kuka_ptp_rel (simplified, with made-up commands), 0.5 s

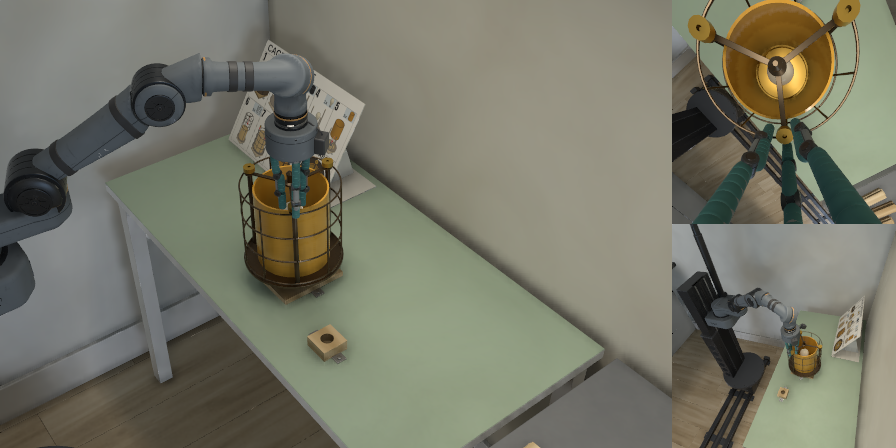R joints 5 20 50 46 -30 101 27, 651 -207 270, 0 2 -100, 99 12 0, 31. Torso joints 782. Base. Camera -99 -1360 1333, 46 62 -63, 80 -60 -1

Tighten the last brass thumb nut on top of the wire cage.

PTP_REL {A1 0.00, A2 -0.13, A3 0.09, A4 -0.22, A5 -0.24, A6 0.24, A7 0.37}
GRIP(17.1)
